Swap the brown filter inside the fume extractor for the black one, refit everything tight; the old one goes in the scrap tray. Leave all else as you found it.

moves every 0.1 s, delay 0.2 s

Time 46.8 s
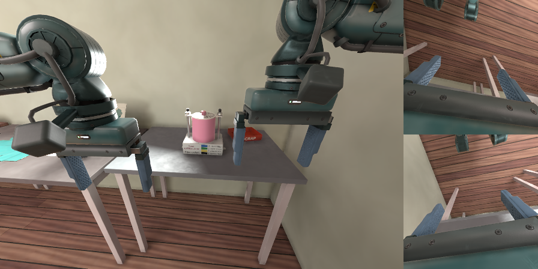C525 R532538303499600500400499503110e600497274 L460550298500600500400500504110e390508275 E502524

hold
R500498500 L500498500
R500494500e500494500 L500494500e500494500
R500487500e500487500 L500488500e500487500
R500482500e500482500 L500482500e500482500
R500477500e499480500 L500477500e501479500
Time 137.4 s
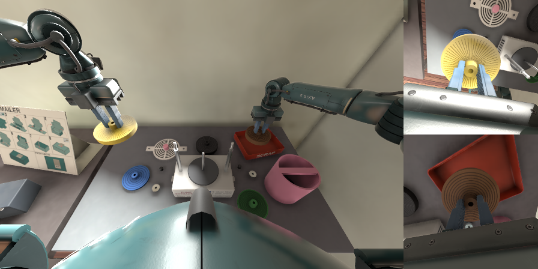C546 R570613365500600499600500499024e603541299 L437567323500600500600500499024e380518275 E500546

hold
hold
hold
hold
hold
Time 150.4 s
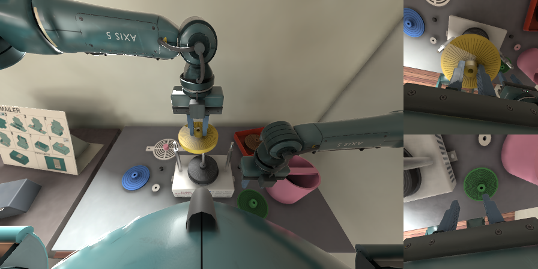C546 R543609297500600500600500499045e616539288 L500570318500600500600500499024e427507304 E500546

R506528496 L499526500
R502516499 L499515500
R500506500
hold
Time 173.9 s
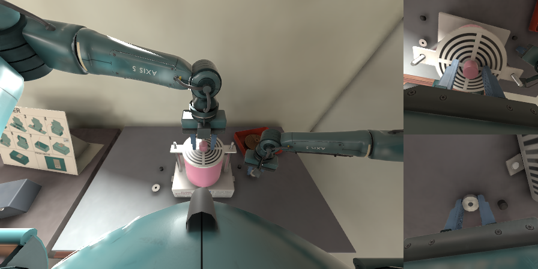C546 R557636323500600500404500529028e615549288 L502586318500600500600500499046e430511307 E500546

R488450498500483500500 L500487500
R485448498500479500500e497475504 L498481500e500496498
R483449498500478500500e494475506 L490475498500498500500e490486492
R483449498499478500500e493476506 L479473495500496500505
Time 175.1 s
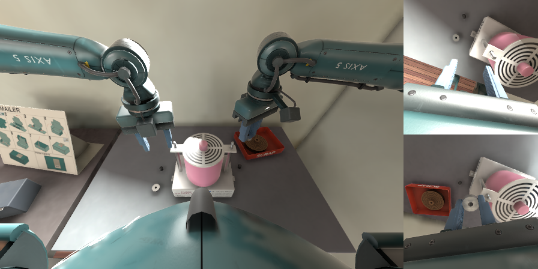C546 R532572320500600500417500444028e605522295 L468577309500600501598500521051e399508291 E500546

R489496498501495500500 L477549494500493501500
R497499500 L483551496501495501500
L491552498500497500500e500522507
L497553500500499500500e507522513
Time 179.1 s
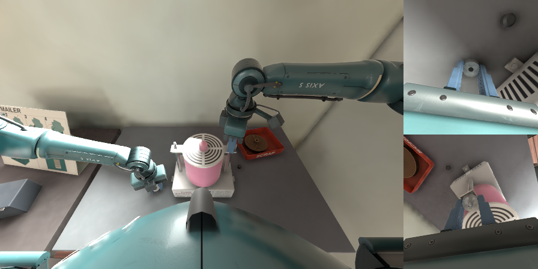C546 R524584319501600500467500405028e597527302 L455639306500600500594500534028e392546293 E500546

R499503501501551500500 L497468504500494500500
R499503501501556500500e499493499 L494459506500489500500
R499503501501558500500 L491456509500483500500
R499503501501559500500 L488455512500478500500
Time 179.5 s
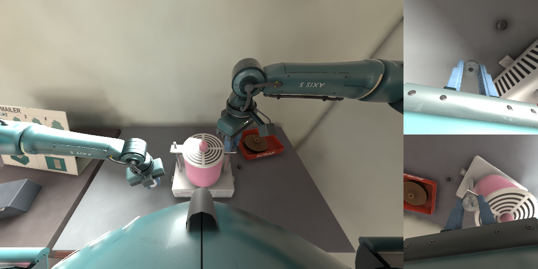C546 R524584319500600500420500440028e597526302 L453629307500600500592500539028e389542291 E500546

R499503501501560500500 L486454514499476500500e489478485
R498502501501559500500 L486455514499477500500
R498502501501559500500e499493499 L486455515500476500500
R498502501501559500500 L486454515500475500500
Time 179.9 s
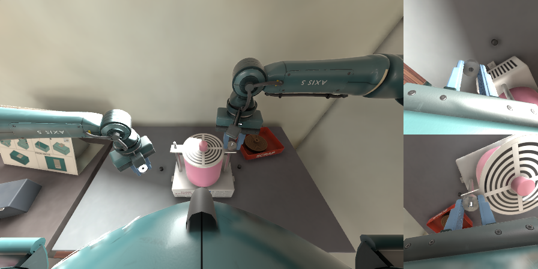C546 R524584319500600500403500524028e597524302 L448608312500600500574500567028e383533284 E500546

R498502501501559499500 L486455514500476500500
R498502501501560500500e498492499 L486455514500476500500
R498502501501559500500 L487457513499477500500
R498502501500559500500 L488460512499479500500
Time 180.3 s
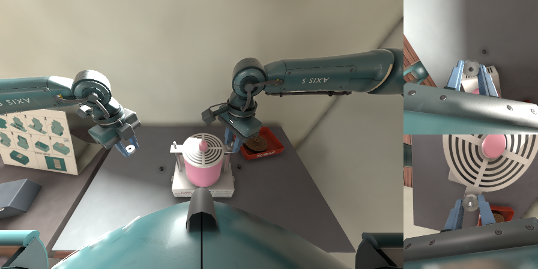C546 R524584319500600500458500591028e597521301 L442588318500600500544500590028e380526278 E500546

R498502501501559500500 L491470510500484500500e501487496
R498502501501559500500e496491499 L493481507500490500500
R498502501501559500500 L496491504500495500500
R498502502501559500500
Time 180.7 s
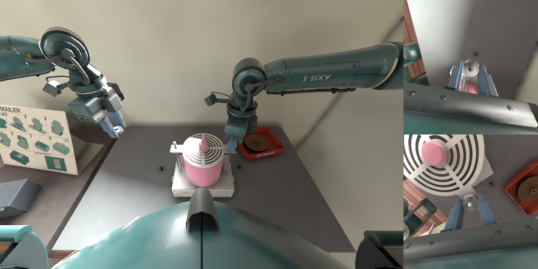C546 R524584319500600500544500590028e596518301 L437572323500600500517500599028e380520276 E500546

R498502502501559499500e496490499
R498502502501560499500
R498501502501560499500
R498501502501560499500
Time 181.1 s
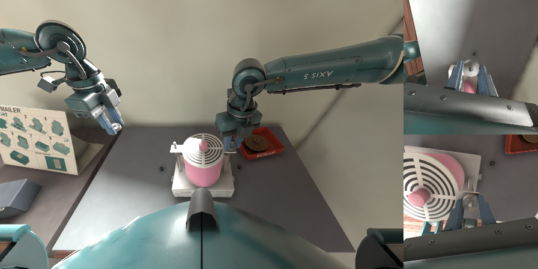C546 R524584319500600499597500523028e595514300 L437571324500600500514500599028e380519275 E500546

R498501502501559499500e494488498
R499501502501559499500
R499501502501560499500
R499501502501559499500
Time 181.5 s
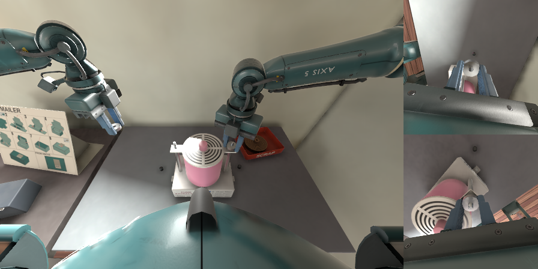C546 R524584319500600499579500439028e594510299 L437571323500600500514500599028e380519275 E500546

R499501501501554499500e493487497
R499501501500545499500
R499501501500527500500
R499501501500510500500
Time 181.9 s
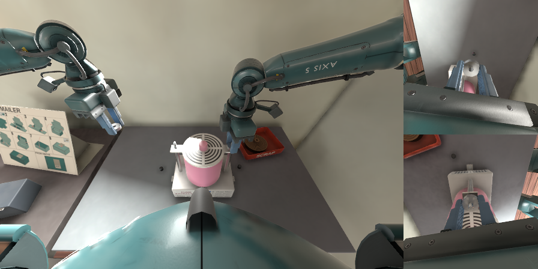C546 R524584319500600500509500400028e592505297 L437571323500600500514500599028e380519275 E500546

hold
hold
R499501501500500500513
hold
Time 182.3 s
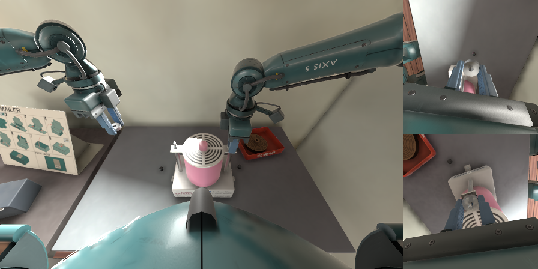C546 R524584319500600500493500400028e591504297 L437571323500600500514500599028e380519275 E500546

hold
hold
R501500500500497500500
R500500500500481500500
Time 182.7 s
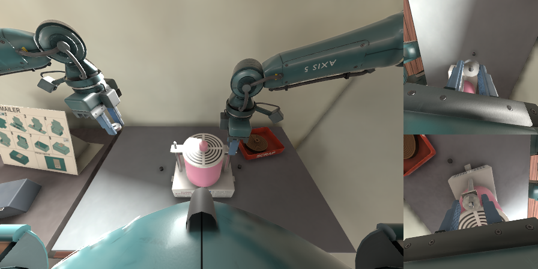C546 R524584319500600500493500400041e591504297 L437571323500600500514500599028e380519275 E500546

R500500500500463500500
R500500500500451500500
R500500500500445500500e504508502
R500500500499443500500
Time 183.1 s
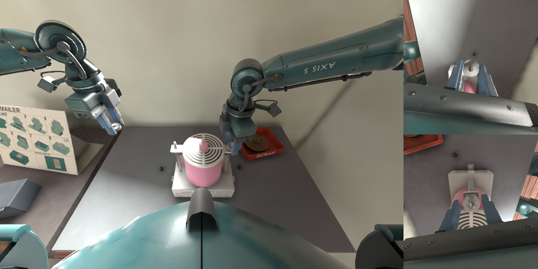C546 R524584319500600500531500405041e592506298 L437571323500600500514500599028e380519275 E500546

R500500500499441501500
R500500500500442501500
R500500500500442500500e503507502
R500500500500442500500
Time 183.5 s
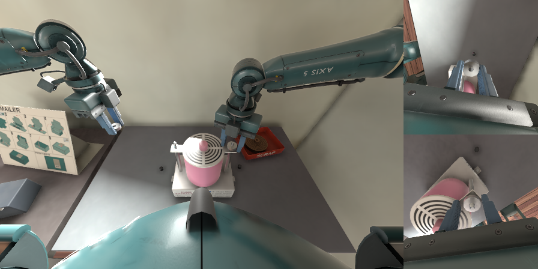C546 R524584319500600500593500463041e594510299 L437571323500600500514500599028e380519275 E500546

R500500500500442500500
R500500500499442500500
R500500500499442500500e503505501
R500500500499442501500
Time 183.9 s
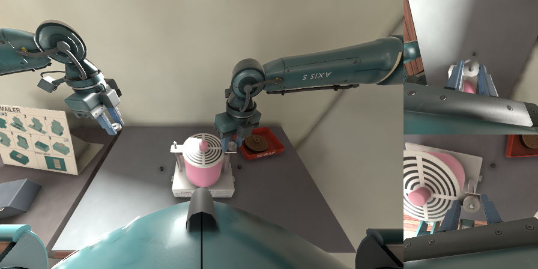C546 R524584319500600500587500549041e595514300 L437571323500600500514500599028e380519275 E500546

R500500500500442501500
R500500500500442500500
R500500500500441500500e501506501
R500500500499441500500
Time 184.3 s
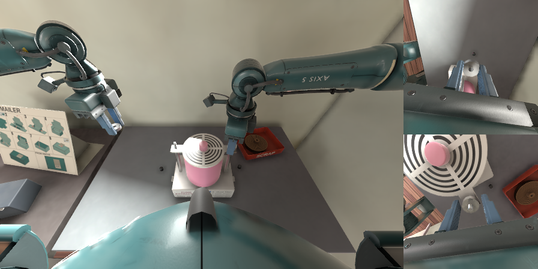C546 R524584319500600500518500598041e596518301 L437571323500600500514500599028e380519275 E500546

R500500500499441500500
R500500500500441500500e501505501
R500500500500442501500
R500499500499442501500
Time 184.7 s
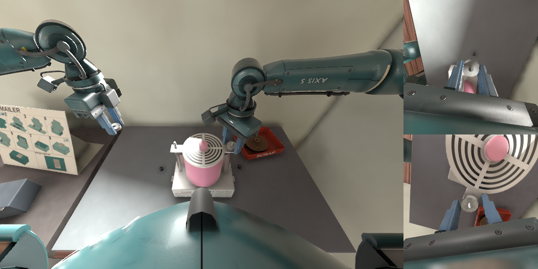C546 R524584319500600500434500575041e596521301 L437571323500600500514500599028e380519275 E500546

R500500500499441500500
R500500500500441500500e500504501
R500500500500442500500
R500500500500442500500
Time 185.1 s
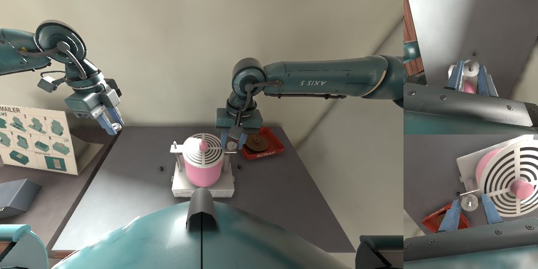C546 R524584319500600500400500496041e597524302 L437571323500600500514500599028e380519275 E500546

R500500500500443500500e499504501
R500500500499447500500
R500500500499456500460
R500500500500473500500
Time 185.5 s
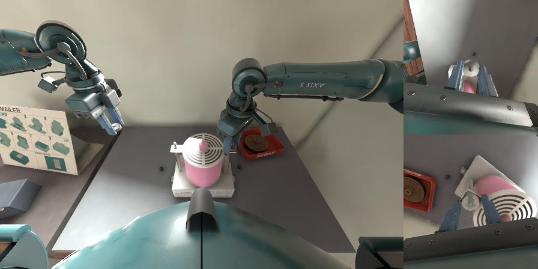C546 R524584319500600500438500421041e597526302 L437571323500600500514500599028e380519275 E500546

R500500500
hold
R500500501500504500500
R500500501500519500500
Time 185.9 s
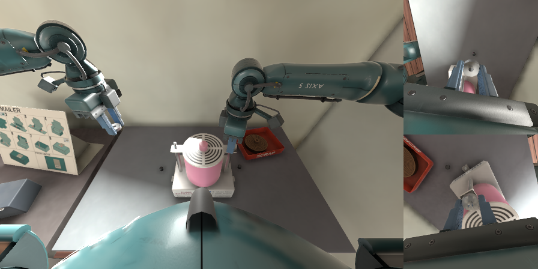C546 R524584319500600500468500405030e597528302 L437571323500600500514500599028e380519275 E500546

R500500501501537500500e500494499
R500500500501549500500
R500500500501556499500
R500501500500557499500e500493499
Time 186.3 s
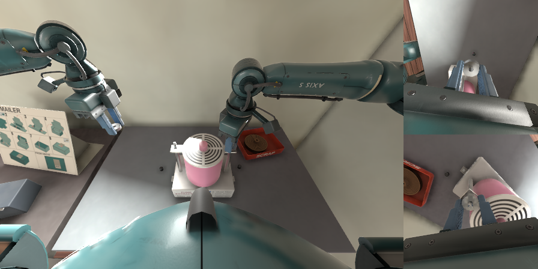C546 R524584319500600500434500425030e597527302 L437571323500600500514500599028e380519275 E500546

R500501499500558500500
R499501499500558499500
R499501499500558499500
R498501499501559500500e498492499
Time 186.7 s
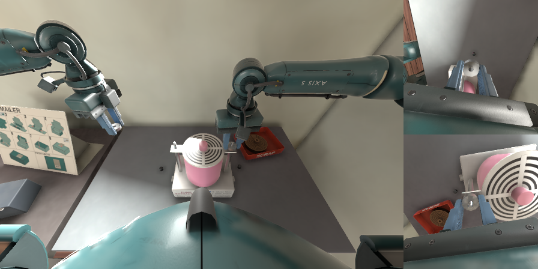C546 R524584319500600500400500502030e597524301 L437571323500600500514500599028e380519275 E500546

R498501499501559500500
R497501499500558500500
R497501500500558501500
R496501500501558501500e498492499
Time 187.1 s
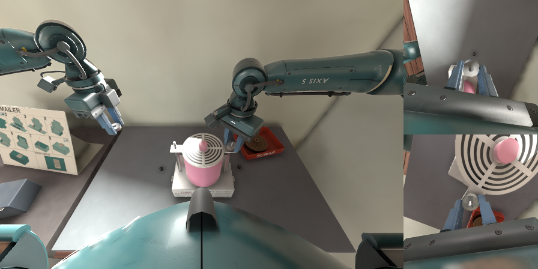C546 R525584319501600500439500579030e597521301 L437571323500600500514500599028e380519275 E500546

R496501500501558500500e497490499
R496501501501558500500e498491499
R496501501501558501500
R497501501501559500500
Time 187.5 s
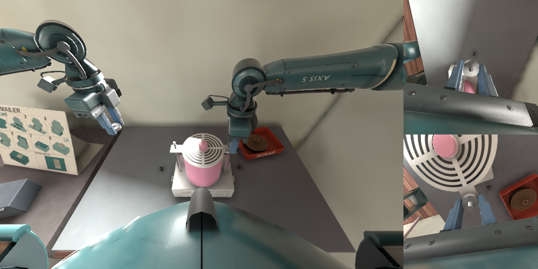C546 R525584319501600499523500597030e596518301 L437571323500600500514500599028e380519275 E500546

R498501501501558500500
R498501501501559500500e497490498
R498501501501559500500
R498501501501558499500
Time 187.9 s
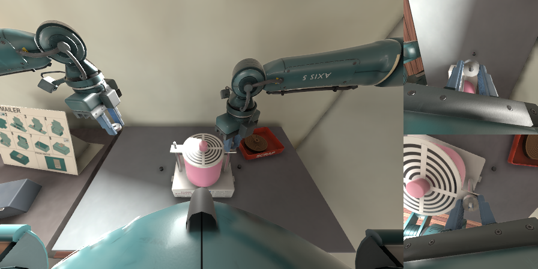C546 R524584319500600499590500543028e595516300 L437571323500600500514500599028e380519275 E500546

R498501501501559499500
R498501501501558499500e495489498
R498501501501559499500
R498501501501559500500
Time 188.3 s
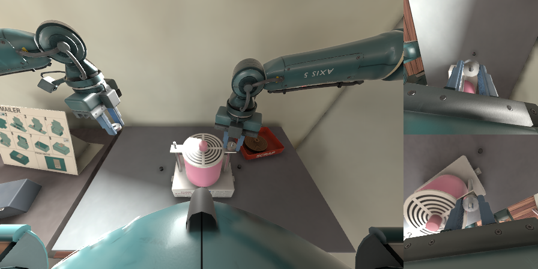C546 R524584319500600500590500457028e594512299 L437571323500600500514500599028e380519275 E500546

R498501501501558500500
R498501501501553500500e494488498
R498501501501544500500
R498501501501525500500
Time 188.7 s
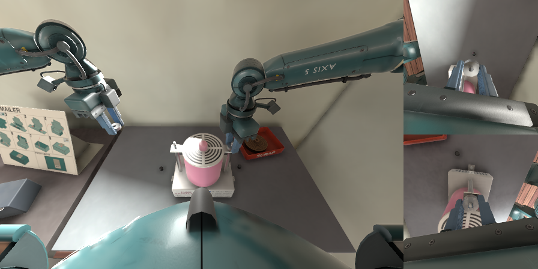C546 R524584319500600500525500403028e593507298 L437571323500600500514500599028e380519275 E500546

R498501501500509500500
hold
hold
R498501501500499500513
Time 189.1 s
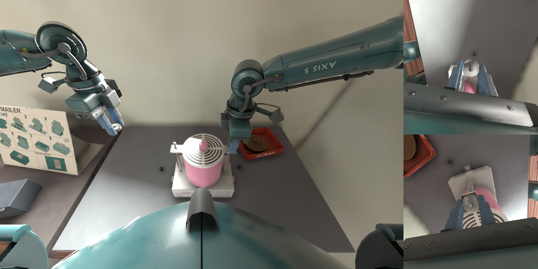C546 R524585319500600500492500400028e591505297 L437571323500600500514500599028e380519275 E500546

hold
hold
hold
R500500500500497500500
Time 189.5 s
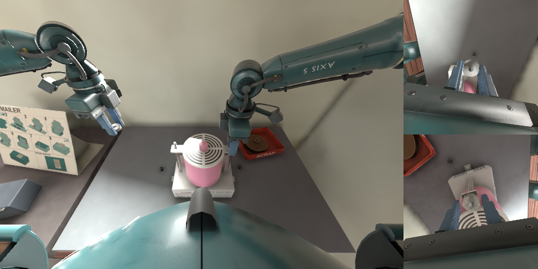C546 R524585319500600500493500400041e591505297 L437571323500600500514500599028e380519275 E500546

R500500500500483500500
R500500500500467500500
R501500500500454500500
R500500500500446501500e504509502
